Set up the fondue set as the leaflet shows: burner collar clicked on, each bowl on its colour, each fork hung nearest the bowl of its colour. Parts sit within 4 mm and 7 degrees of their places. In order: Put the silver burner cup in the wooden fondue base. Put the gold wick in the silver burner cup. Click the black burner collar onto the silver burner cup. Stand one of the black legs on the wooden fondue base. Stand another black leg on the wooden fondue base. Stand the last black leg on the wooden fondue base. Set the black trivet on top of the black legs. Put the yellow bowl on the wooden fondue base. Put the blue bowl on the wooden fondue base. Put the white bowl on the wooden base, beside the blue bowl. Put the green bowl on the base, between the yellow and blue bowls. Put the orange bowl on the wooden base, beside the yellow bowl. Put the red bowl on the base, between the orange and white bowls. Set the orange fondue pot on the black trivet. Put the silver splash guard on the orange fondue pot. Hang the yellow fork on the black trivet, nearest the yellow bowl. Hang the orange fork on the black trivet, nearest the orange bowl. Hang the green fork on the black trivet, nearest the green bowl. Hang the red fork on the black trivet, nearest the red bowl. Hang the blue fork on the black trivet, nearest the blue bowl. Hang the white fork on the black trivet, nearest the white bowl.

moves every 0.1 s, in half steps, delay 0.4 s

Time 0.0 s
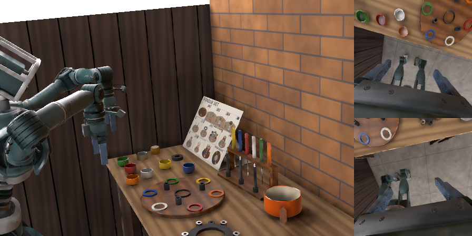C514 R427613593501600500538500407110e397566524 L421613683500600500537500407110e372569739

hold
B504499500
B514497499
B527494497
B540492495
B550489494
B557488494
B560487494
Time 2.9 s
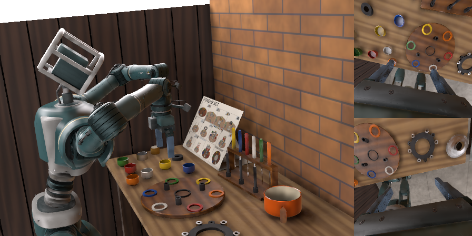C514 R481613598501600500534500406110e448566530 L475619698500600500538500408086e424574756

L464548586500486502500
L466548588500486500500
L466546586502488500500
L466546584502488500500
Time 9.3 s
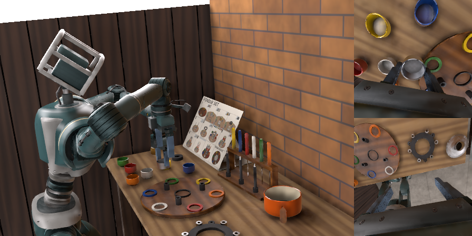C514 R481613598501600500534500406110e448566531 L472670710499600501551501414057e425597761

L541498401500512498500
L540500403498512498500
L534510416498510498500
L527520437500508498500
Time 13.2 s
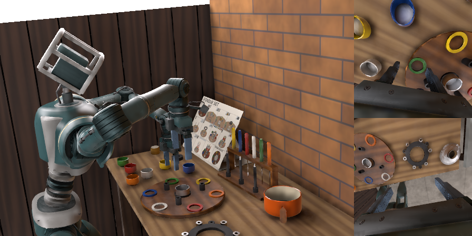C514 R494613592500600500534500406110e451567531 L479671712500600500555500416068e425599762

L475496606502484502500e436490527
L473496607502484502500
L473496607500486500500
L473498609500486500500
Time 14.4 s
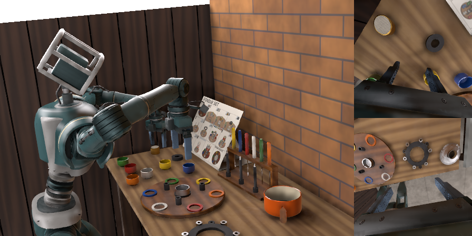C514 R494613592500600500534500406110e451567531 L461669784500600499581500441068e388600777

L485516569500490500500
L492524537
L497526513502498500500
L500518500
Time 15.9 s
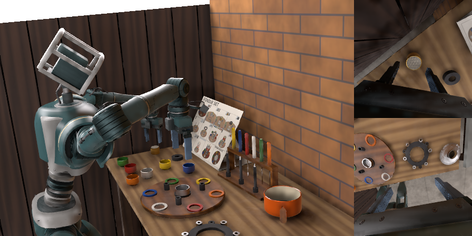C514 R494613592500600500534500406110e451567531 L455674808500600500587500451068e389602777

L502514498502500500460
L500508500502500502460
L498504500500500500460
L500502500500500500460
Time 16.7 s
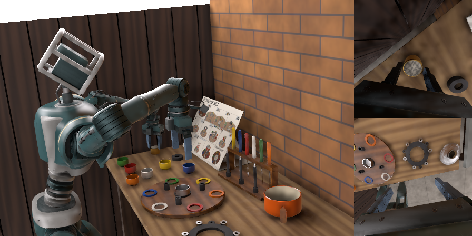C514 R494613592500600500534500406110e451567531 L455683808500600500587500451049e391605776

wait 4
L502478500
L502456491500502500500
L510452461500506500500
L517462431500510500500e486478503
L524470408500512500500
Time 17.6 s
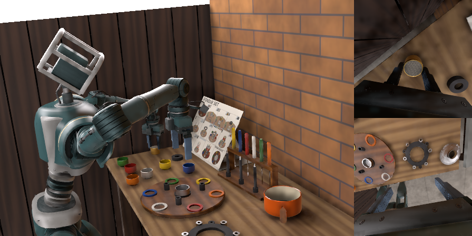C514 R494613592500600500534500406110e451567531 L455683807500600500587500451048e391604776

L524478398498514500500
L526480396498516500500
L528478395498516500500
L528478395498516500500e523486495
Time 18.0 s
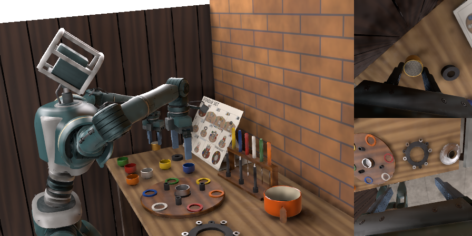C514 R494613592500600500534500406110e451566531 L458673797500600501584500446048e387600777

L526478396498514500500
L526478396500514500500
L526478396500516500500
L526482398498516500500
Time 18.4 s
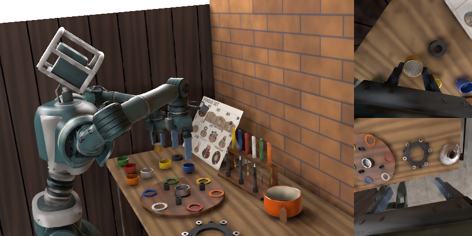C514 R494613592500600500534500406110e451566531 L464668775500600500577500437048e391598776

L528482395498514500500
L526486396498514500500e559486479
L525490394500514498500e567484471
L525494394500516498500
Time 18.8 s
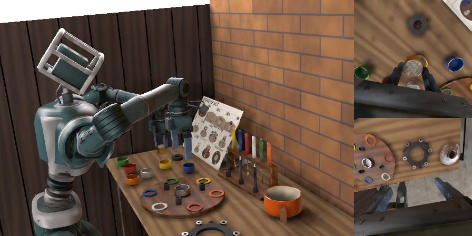C514 R494613592500600500534500406110e451567531 L469664752500600501570501428048e400596774

L527496393498516500500
L527498393498514500500
L527498393500514500500
L526500396500516500500
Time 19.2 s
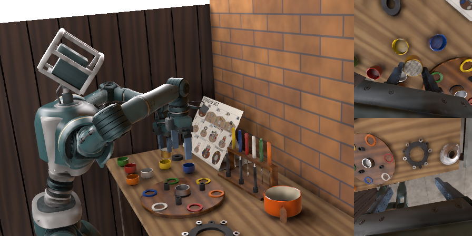C514 R494613592500600500534500406110e451567531 L475661729500600501562500421048e414594768

L525500394498516500500e569496435
L525500394498514498500
L528498395500514498500
L528500395500514500500
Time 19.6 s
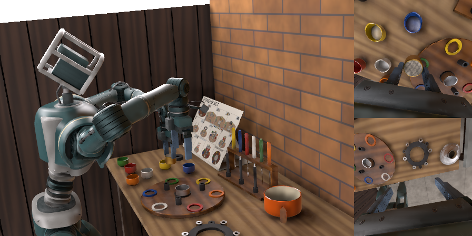C514 R494613592500600500534500406110e451567531 L480661706500600501552501415048e430594757

L526502396500514500500
L521510411500514498500
L516518433500510498500
L509524465
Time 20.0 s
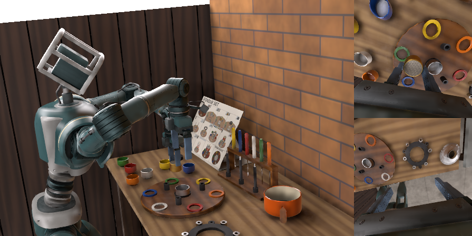C514 R494613592500600500534500406110e451567531 L486661683499600500543500410048e444594741

L504526489
L500518500
L500508502
L500502502500502500500
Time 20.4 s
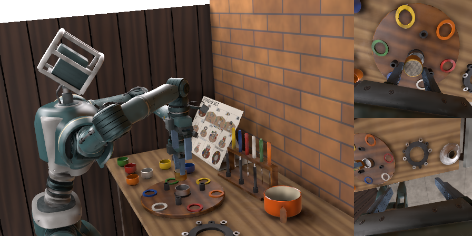C514 R494613592500600500534500406110e451567531 L490663666500600500535501406048e450597728

hold
hold
hold
hold
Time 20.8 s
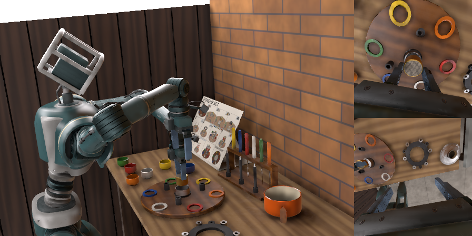C514 R494613592500600500534500406110e451567531 L490667666500600500535500406048e450598728

L498510500
L496520499
L496524499
L500524500
L500528500
L500530500
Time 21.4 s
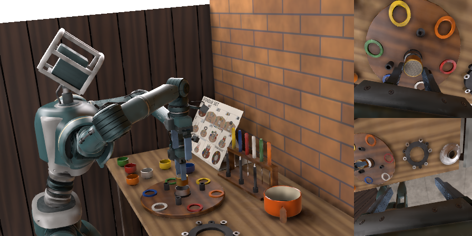C514 R494613592500600500534500406110e451567531 L490668666500600500534500406048e450599728

L500526500
L500518500500500500516
L500510500
hold
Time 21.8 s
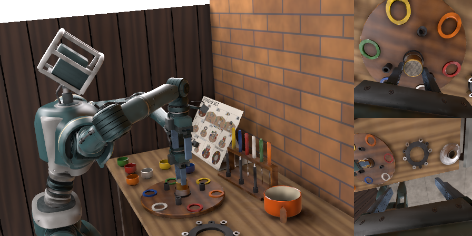C514 R494613592500600500534500406110e451567531 L490674666500600500534500406048e451602728

hold
hold
hold
L500480500
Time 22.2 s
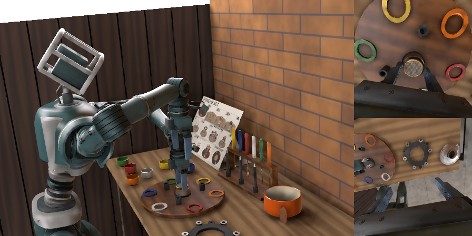C514 R494613592500600500534500406110e451567531 L490677666500600500534500406064e451604727

L499462504500498500513
L499458525
L499466549500496500500
L497480577500492500500e472478558
L495496595500492500500
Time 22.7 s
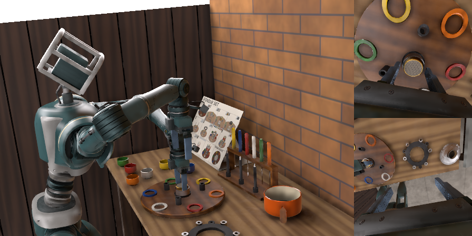C514 R494613592500600500534500406110e451567531 L490675666500600500534500406064e451602728

L495504604500492500500
L495504606500490502500
L495504604500490502500
L495504604500490500500
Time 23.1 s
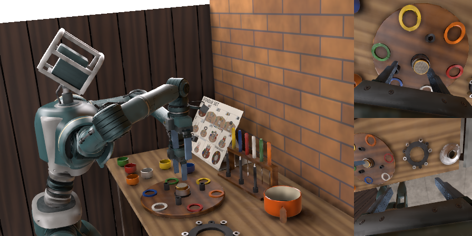C514 R494613592500600500534500406110e451567531 L489669678500600500538500408077e445598740

L495504604500490500500
L495504604500490500500
L497504603502492500500
L497504603502492500500
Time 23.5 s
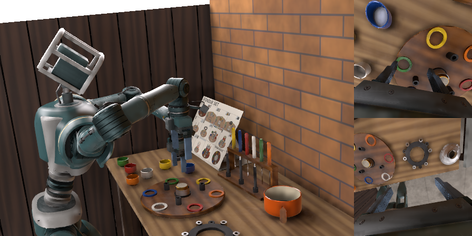C514 R494613592500600500534500406110e451567531 L488670701500600500544500410077e434598754

L495504604500490502500e456494530
L495504604500490502500
L497502603502490500500
L495504604500490500500
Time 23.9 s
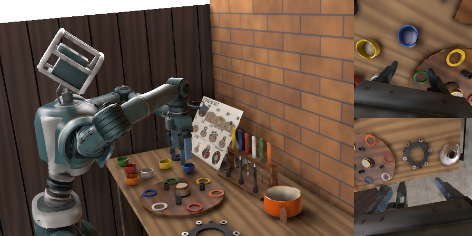C514 R494613592500600500534500406110e451567531 L487670723500600500550500414077e423599763

L495504606500490500500
L495504606500490500500
L495502604502492500500
L496504599502492500500
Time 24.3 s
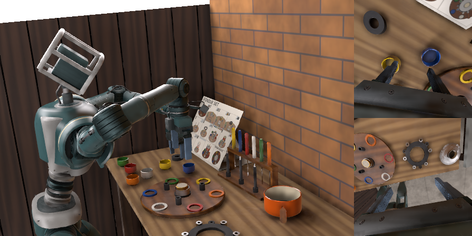C514 R494613592500600500534500406110e451567531 L486671746500600500557500418077e416599768

L496514583502492500500
L498524562500494500500
L499526533
L500524510
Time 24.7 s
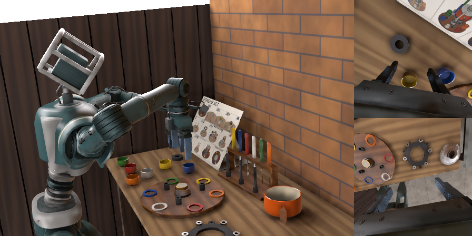C514 R494613592500600500534500406110e451567531 L485672768500600500562500422077e412601770

L500516500502500500500
L500508498
hold
hold
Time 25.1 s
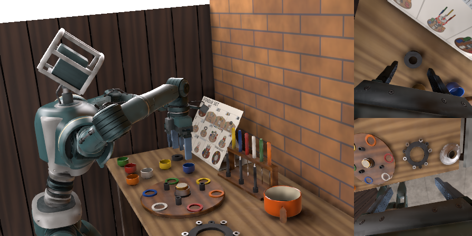C514 R494613592500600500534500406110e451567531 L485677780500600499565500424077e413604769

hold
L500500500
hold
hold
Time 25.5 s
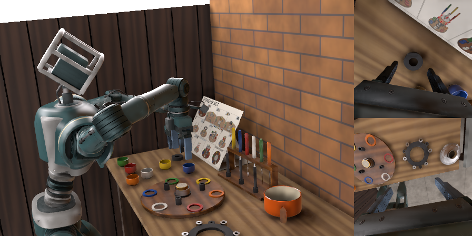C514 R494613592500600500534500406110e451567531 L485678779500600500565500424077e413604769

L500514500
L502528500
L502540500
L500546502
L500534502
L500520500500500500460
L502508500500500498460
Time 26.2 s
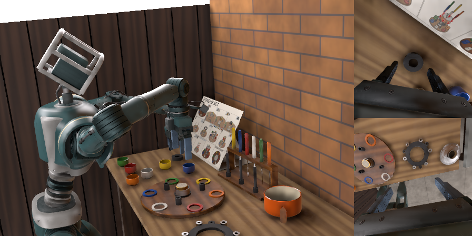C514 R494613592500600500534500406110e451567531 L485682779500600500565500424077e414607769

L500506500500500500460
L500502500500500500460
L500500500500500500460
L500500500500500500490
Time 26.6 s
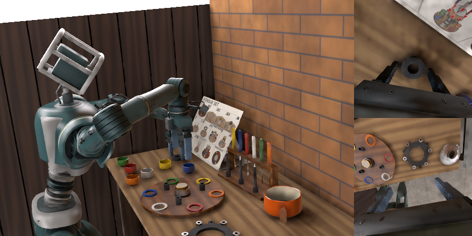C514 R494613592500600500534500406110e451567531 L485689780500600500565500424071e415610768

L500500500500500500490
L500500500500500500490
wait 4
L500480498
L500458492e491470506
L503450467500504500500
L502456438500506500500
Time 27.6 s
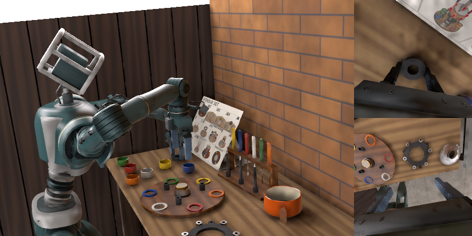C514 R494613592500600500534500406110e451567531 L485689780500600500565500424057e415610768

L503462415500508500500
L505466405500508500500
L506468400500508500500
L506470398498510500500
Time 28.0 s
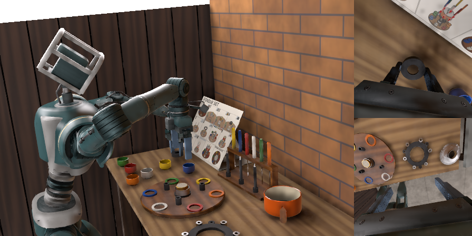C514 R494613592500600500534500406110e451567531 L485681775500600500563500423057e413604769

L506468398498510500500
L504470401500508500500
L504472401500508500500e536480478
L504474401498510500500
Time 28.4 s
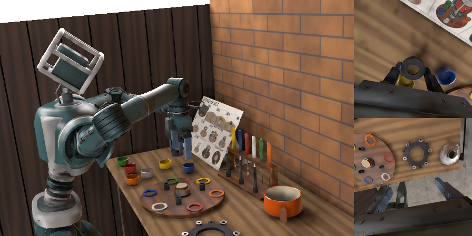C514 R494613592500600500534500406110e451567531 L486674754501600501559500419057e415600768

L506478398498510500500
L506482398500508500500
L505488396500508500500
L505494396500510500500
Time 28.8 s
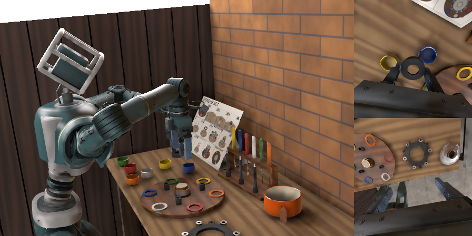C514 R494613592500600500534500406110e451567531 L487667733501600501553500415057e422596764

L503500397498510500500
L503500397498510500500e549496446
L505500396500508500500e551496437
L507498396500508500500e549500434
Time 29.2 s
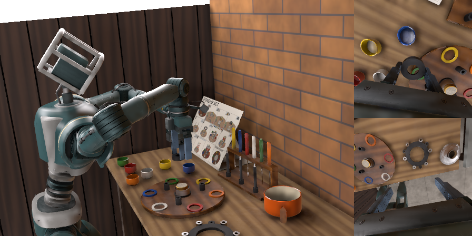C514 R494613592500600500534500406110e451567531 L488664710500600501547500412057e432595755

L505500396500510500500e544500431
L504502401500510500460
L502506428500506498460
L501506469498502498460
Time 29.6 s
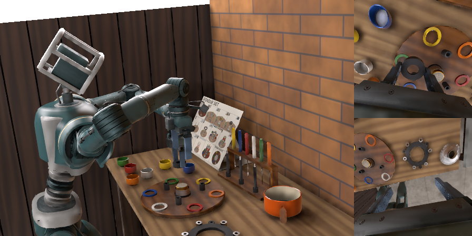C514 R494613592500600500534500406110e451567531 L489664688500600501541501409057e443595742

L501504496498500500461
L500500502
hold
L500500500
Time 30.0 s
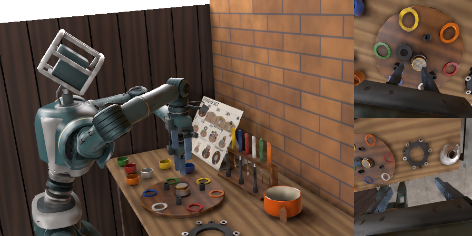C514 R494613592500600500534500406110e451567531 L490665670500600501536501407034e449596731

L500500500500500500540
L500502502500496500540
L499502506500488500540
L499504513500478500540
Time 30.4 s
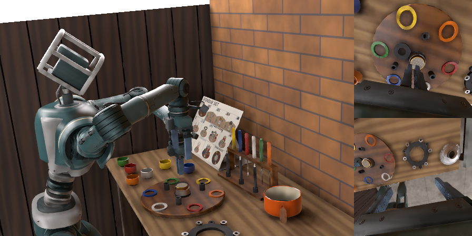C514 R494613592500600500534500406110e451567531 L490665670500600500536500407000e449596732

L500504518500470500540
L500504520500466500540
L500506520500464500540
L499506521500464500534
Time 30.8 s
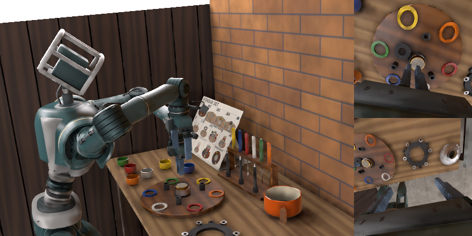C514 R494613592500600500534500406110e451567531 L490665671500600500542500409020e448596732

L499506521500464500500
L499506521500464500500
L499506521500464500500
L500512518500468500500
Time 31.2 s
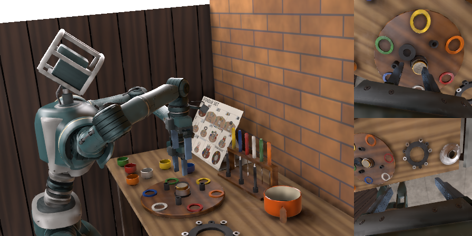C514 R494613592500600500534500406110e451567531 L490666675500600500563500423056e447596736

L499520515500476500500
L500526510500484500500
L499528504
L500520500
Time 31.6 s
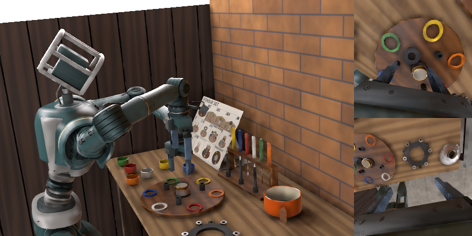C514 R494613592500600500534500406110e451567531 L490668680500600500582500442076e445597739

L502510500
hold
hold
hold
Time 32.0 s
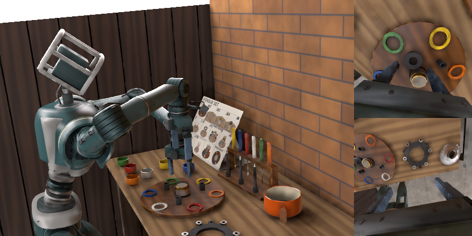C514 R494613592500600500534500406110e451567531 L489673681500600500587500451076e445599739

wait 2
L498514500
L498528500
L500540500
L500544500
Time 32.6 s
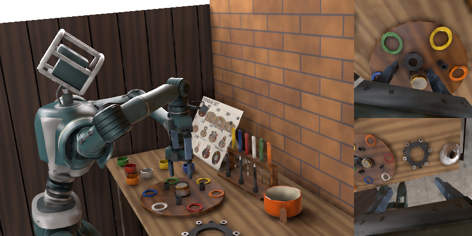C514 R494613592500600500534500406110e451567531 L490674681500600500587500450076e445600739

L500534500
L500520500500500500460
L500510500500500500460
L500506500500500500460
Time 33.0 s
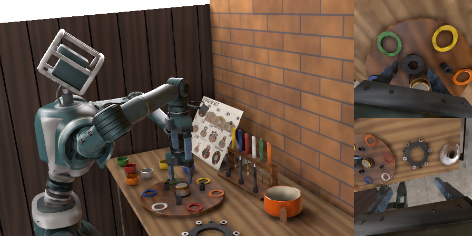C514 R494613592500600500534500406110e451567531 L490681681500600500587500451076e446604738

L500502500500500498460
L500500500500500498460
L500500500500500500490
L500502500500500500490
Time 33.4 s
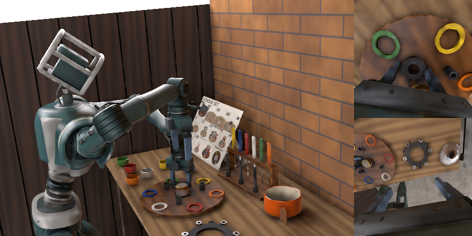C514 R494613592500600500534500406110e451567531 L490684681500600500587500451059e446606738

L500502500500500500490
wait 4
L500480498
L499456496500502500500
L502430489500508500500e502456498
L503418477500512500500
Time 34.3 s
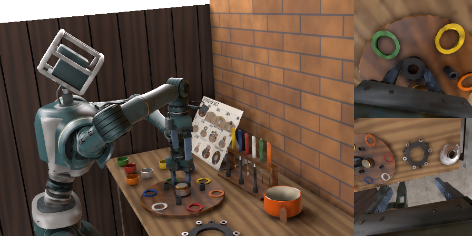C514 R494613592500600500534500406110e451567531 L490684681500600500587500451058e446606738

L502426456500516500500
L501448440500520500500
L503484440500516500500
L503512450500512500500
